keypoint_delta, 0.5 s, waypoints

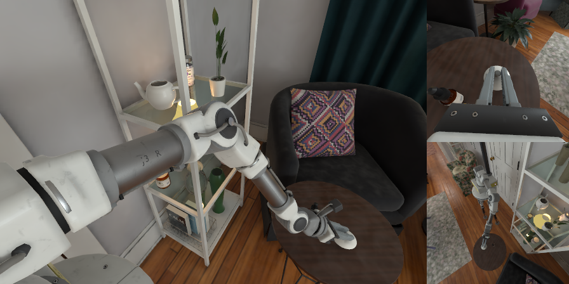R 387 620 327, 83 55 9, 11 1 -99, 15. Camera 1304, -2 61 80, 100 4 0

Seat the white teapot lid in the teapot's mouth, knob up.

R362421518508488496506488525
